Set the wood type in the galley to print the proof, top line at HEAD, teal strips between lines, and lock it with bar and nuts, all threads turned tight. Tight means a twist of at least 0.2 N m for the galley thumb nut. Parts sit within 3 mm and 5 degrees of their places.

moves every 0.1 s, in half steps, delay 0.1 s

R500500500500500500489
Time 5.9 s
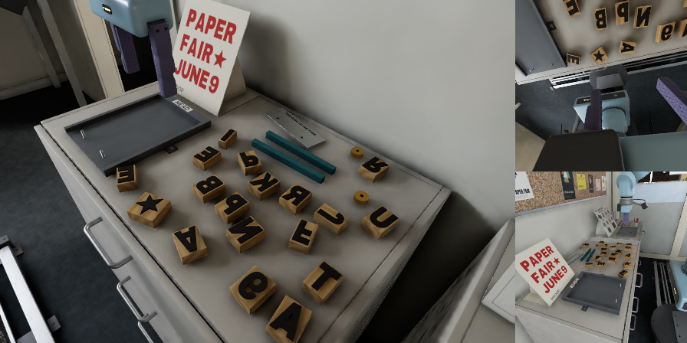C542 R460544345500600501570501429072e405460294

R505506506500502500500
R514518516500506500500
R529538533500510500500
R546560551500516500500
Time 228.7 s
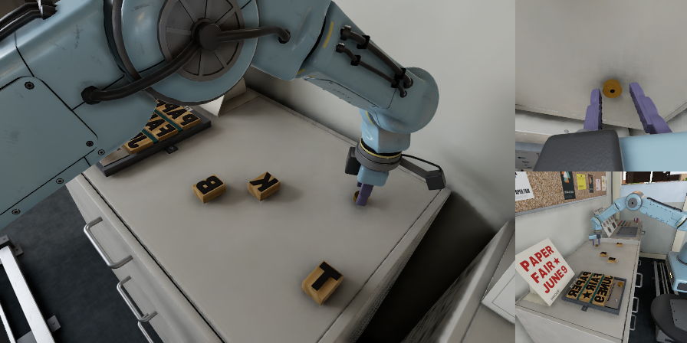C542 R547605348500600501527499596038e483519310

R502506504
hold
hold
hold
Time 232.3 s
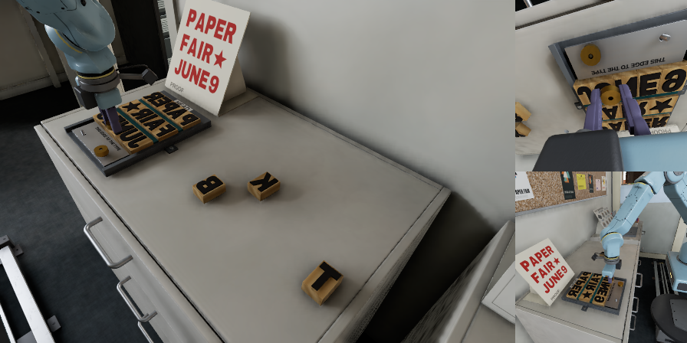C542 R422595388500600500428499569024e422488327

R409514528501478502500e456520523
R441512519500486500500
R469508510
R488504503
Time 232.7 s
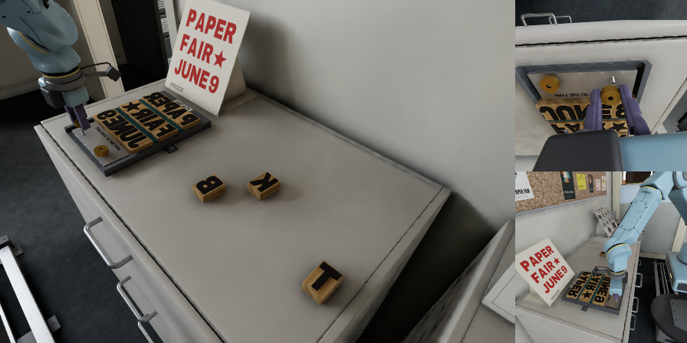C542 R405598393499600500419499558024e412492333

R496500502
hold
hold
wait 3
R499506498
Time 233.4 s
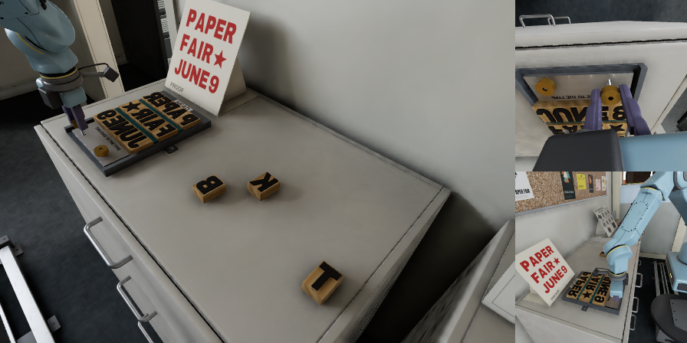C542 R404599393499600500419499558024e411493333

R499512498500498500500
hold
hold
hold
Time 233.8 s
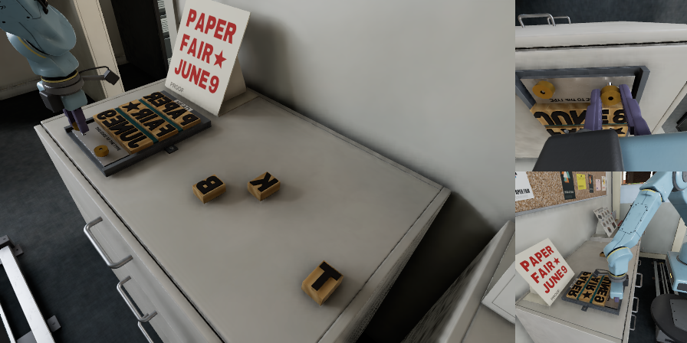C542 R404600393499600500418499557024e411493334

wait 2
R500502500
hold
R498504501
R498506501
R500508500
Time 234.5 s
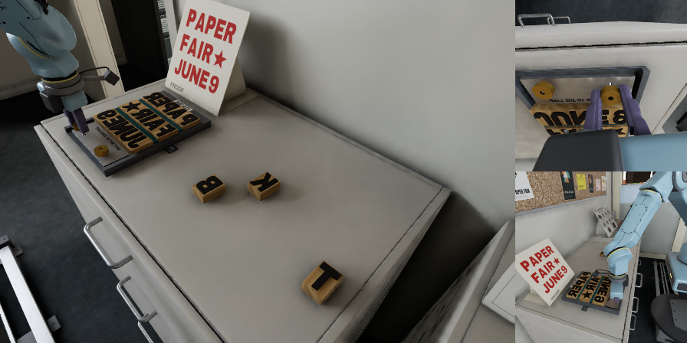C542 R404601393499600500418499557024e411494334

R500508500
hold
hold
hold
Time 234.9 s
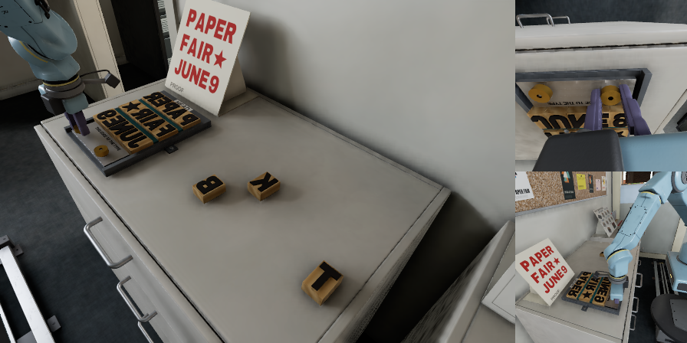C542 R404602393499600500418499558024e411494335

R499504498
R499508498
R500508500
R497506499500506500500
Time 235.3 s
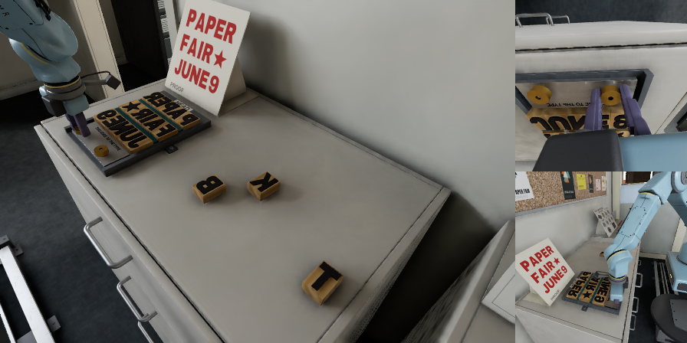C542 R404603393500600501418499558024e411495335

R496504497500530500500
R495504494500558500500
R490504494500582500500
R488504494500602500500
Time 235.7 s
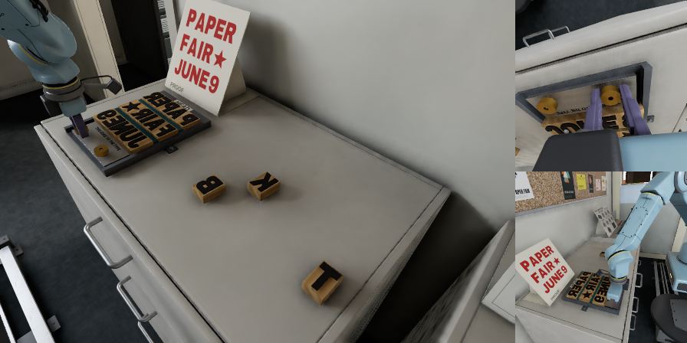C542 R404603393500600501433499574024e409495335

R487504495500612500500e445502500
R488504497500614500500e440504500
R487504500500616500500e443508501
R487504502500614500500e447512501
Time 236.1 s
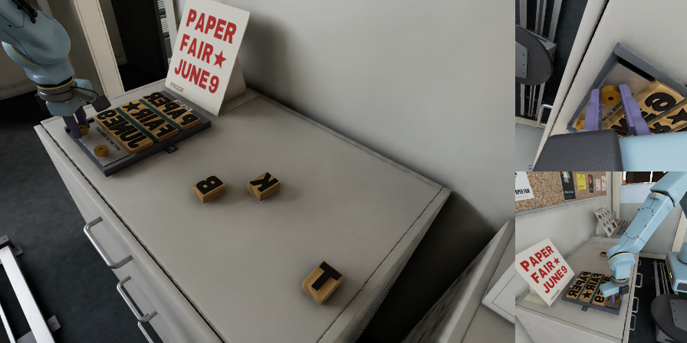C542 R401603392500600501516499599024e398495334

R489502505501616502500e445516502
R492502506501614502500
R493502508500612500500
R494502507500614500500
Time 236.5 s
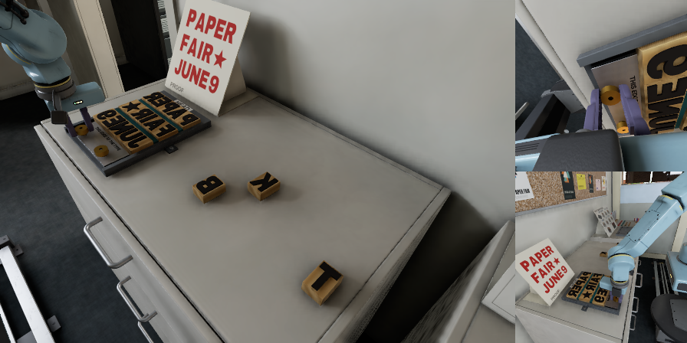C542 R399604394500600501579500561024e387497335

R497502508500616500500
R500502509500614500500e449532504
R502502508500616500500e449536504
R503502507501614502500e453536504
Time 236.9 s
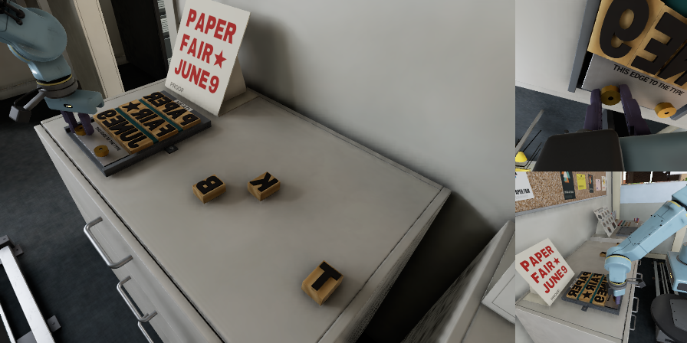C542 R399604396500600501598500481024e377503335

R507502506501616502500
R508502503500616500500
R510502502501616502500
R509502500501614502500
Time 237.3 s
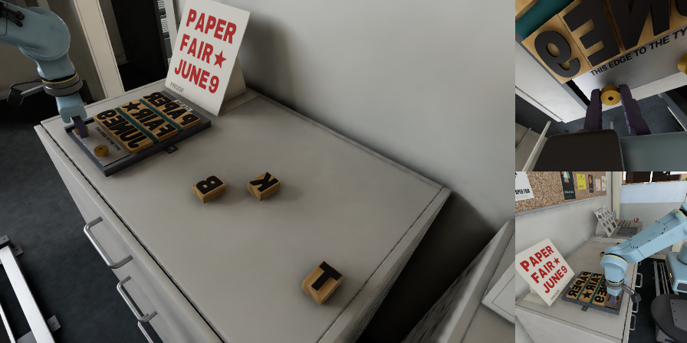C542 R401604398500600501550501413024e368511336

R510500498501616502500e461544503
R509500496501614502500
R507500492500614500500
R506500490500614500500
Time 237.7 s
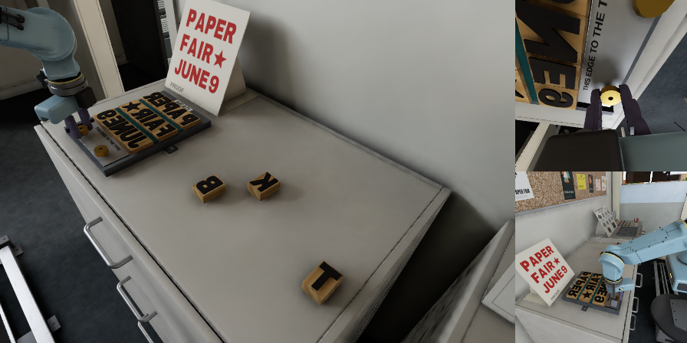C542 R403604398499600500459500409024e361519337

R506500488500614500500
R503500488500614500500e466550498
R502500486502616499500
R500500487502614499500
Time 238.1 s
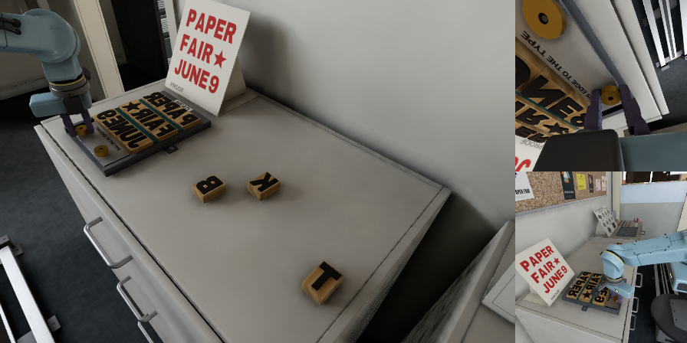C542 R405604396499600500404500471024e354528337

R498500486500614500500
R496498486500610500500
R495498489500598500500e474548492
R494498492500574500500
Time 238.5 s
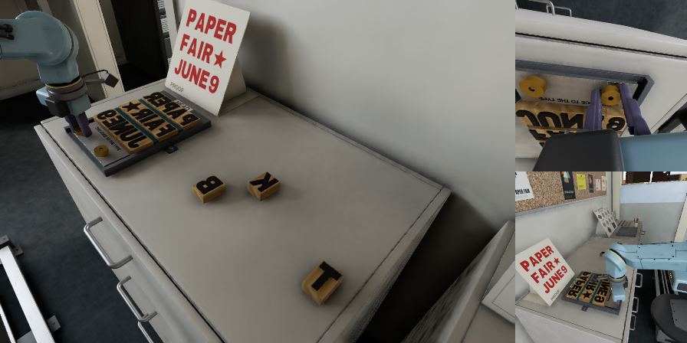C542 R404604393499600500414499551024e349538336

R497498495500540500500
R498498496500516500500
hold
hold
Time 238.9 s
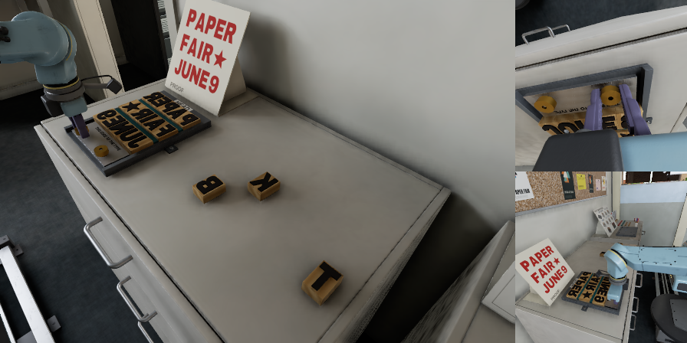C542 R404604393499600500430499571024e346544336

R505496496500500500514
R508494494500494500500
R511494499500470500500
R510498506500442500500
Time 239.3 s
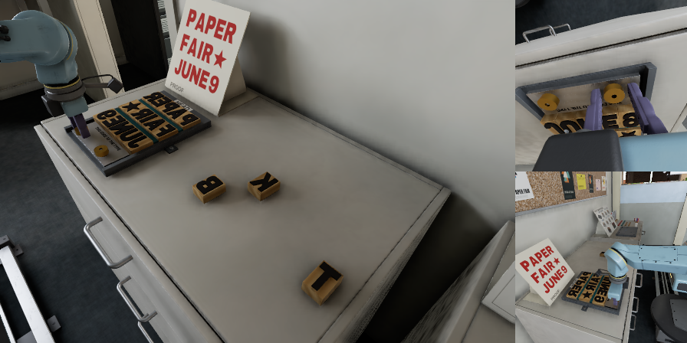C542 R405603392499600500427499568038e347543336

R508500512500414500500
R505500515500394500500e525458506
R501500517500388500500e528458507
R500500518500384500500e529454504
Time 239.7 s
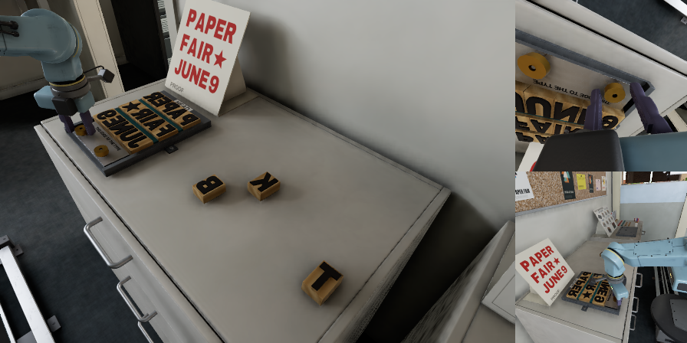C542 R406603395499600500400499507038e351535337

R495498518500382500500e530454503
R490500516500382500500e529456502
R488500512500384500500e529456500
R487498510500388500500e529460500
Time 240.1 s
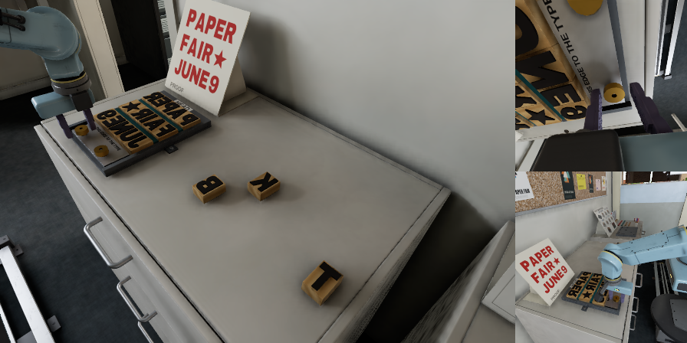C542 R405603398499600501431500428038e358525338

R484498508500384500500
R482500504500386500500
R482500500499386498500
R482500495499384498500e525462492
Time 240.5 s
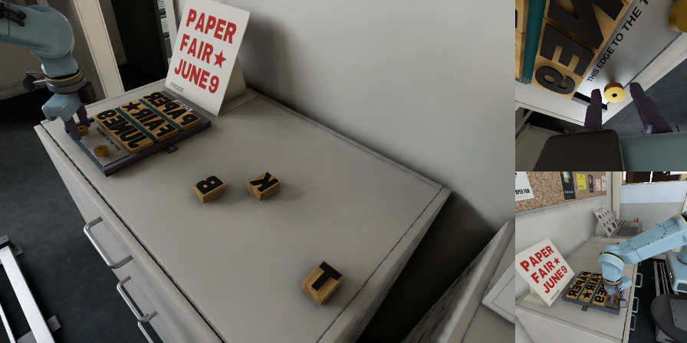C542 R401603400499600501511501401038e364516337

R482498491500384500500e527462492
R486500489500384500500e533462491
R490500485500386500500e539462493
R492500484500388500500e539464493
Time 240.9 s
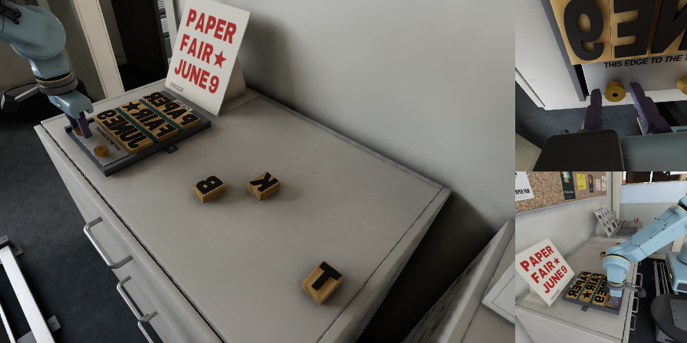C542 R398603398499600501577501437038e371507336

R496498482499386498500
R500500480499384498500
R503500483500384500500
R508500485500386500500e551476496
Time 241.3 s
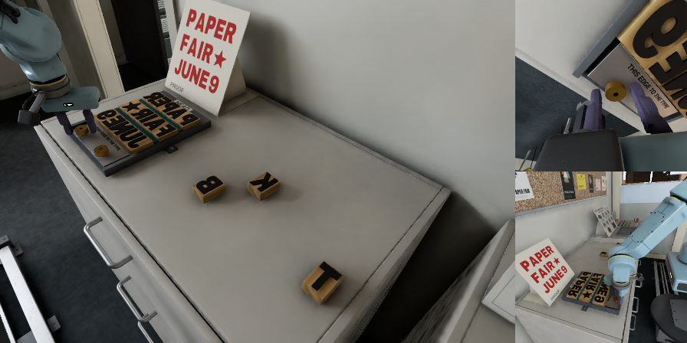C542 R397603394500600501596500528038e380499334

R511500486500384500500e549480497
R514500487500386500500
R516500492500384500500
R517500494500386500500
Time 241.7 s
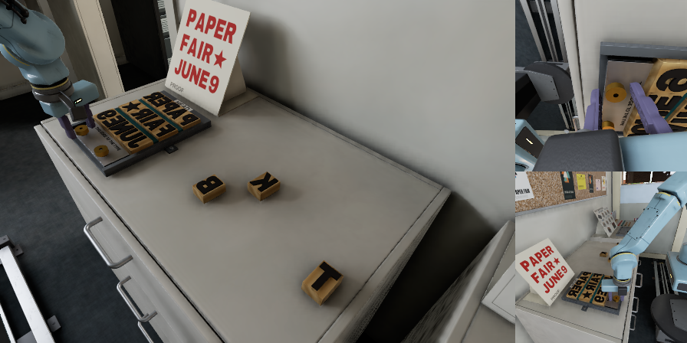C542 R400603391499600501540500592038e392495333

R517500499500386500500
R517500503500386500500e550498503
R515500508500384500500
R512500512500388500500
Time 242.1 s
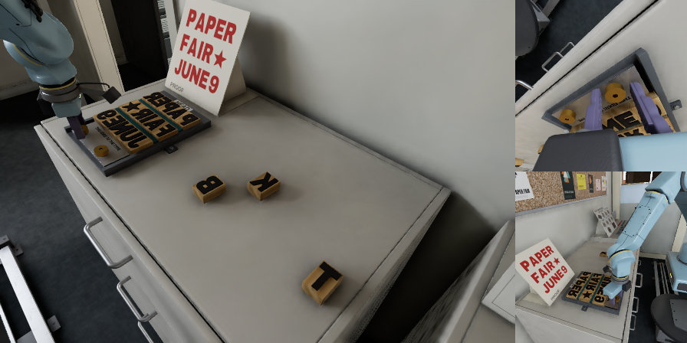C542 R403603391500600500456499590038e404493334

R507500514500404500500
R502500513500426500500
R498502505500458500500
R499500503
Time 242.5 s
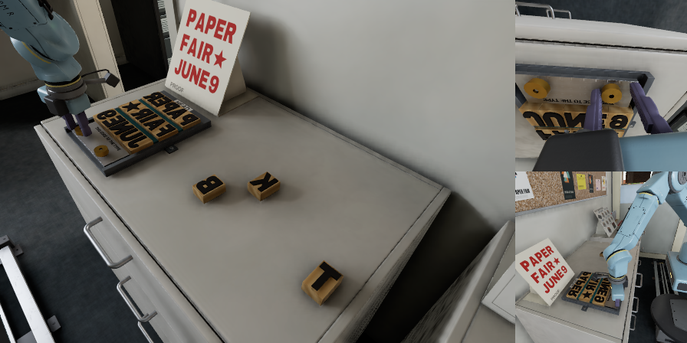C542 R405603393500600500413500548038e414495335

hold
hold
R498500501500500500480
hold
hold
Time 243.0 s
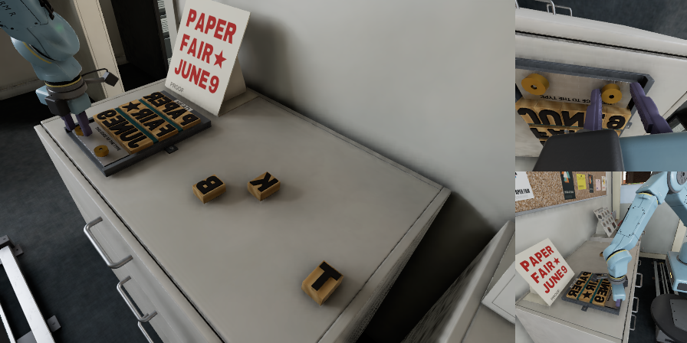C542 R405603393500600500409500542038e414495335

hold
hold
hold
R497500499500516500500
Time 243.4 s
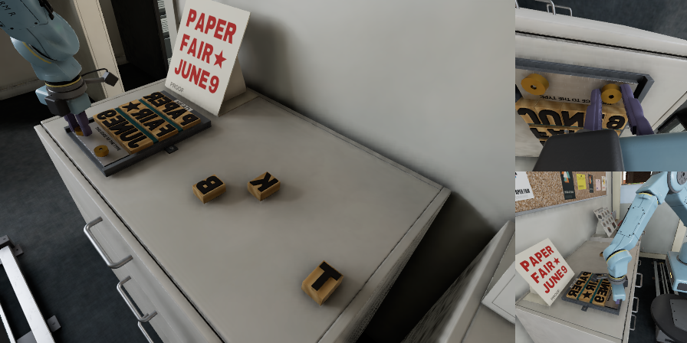C542 R405603393500600500409500542026e414495335

R496500497500544500490e477496498
R493500494501572502500
R490500494500598500500
R488500494500612500500
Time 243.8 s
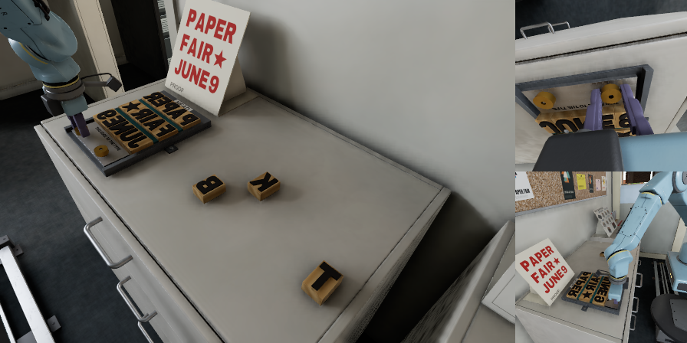C542 R404603393500600500426500567026e410495335

R489500496501614502500e445498497
R488500499500616500500
R489500501500616500500
R490500502500614500500
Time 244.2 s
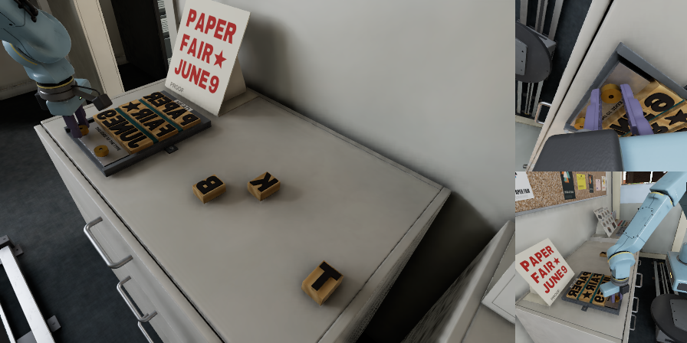C542 R401603392499600500503500600026e399494334

R491500504500614500500
R492500506500614500500e445516500
R494500507500616500500e441520501
R495500509500616500500
